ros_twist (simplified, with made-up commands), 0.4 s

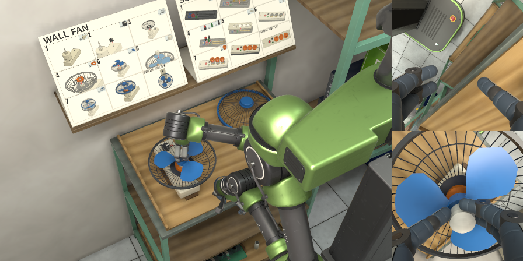R 479 270 1072, 0 0 -100, -74 67 0, 17, tips 0 -16 144, 12 10 143, -12 26 147. L 261 204 998, 1 -22 -98, 85 51 -11, 51, tips 0 35 146, 12 -34 147, -12 -34 146. Base. Camera -406 675 2354, 57 -29 -77, -47 -88 -1

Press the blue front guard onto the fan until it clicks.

right_twist: {linear: {x: -0.008, y: -0.002, z: -0.004}, angular: {x: 0.00, y: 0.01, z: 0.20}}
right_gripper: {position: 0.001}
right_thumb: {thumb_x: 0.000, thumb_y: -0.002, thumb_z: 0.002}
right_index: {index_x: 0.000, index_y: 0.003, index_z: 0.002}
right_middle: {middle_x: 0.000, middle_y: 0.001, middle_z: 0.003}
left_twist: {linear: {x: -0.001, y: 0.000, z: 0.000}, angular: {x: 0.00, y: 0.00, z: 0.00}}
left_gripper: {position: 0.052}
left_thumb: {thumb_x: 0.000, thumb_y: 0.000, thumb_z: 0.000}
left_index: {index_x: 0.000, index_y: 0.000, index_z: 0.000}
left_middle: {middle_x: 0.000, middle_y: 0.000, middle_z: 0.000}
cmd_vel: {linear: {x: 0.000, y: 0.000}, angular: {z: 0.000}}
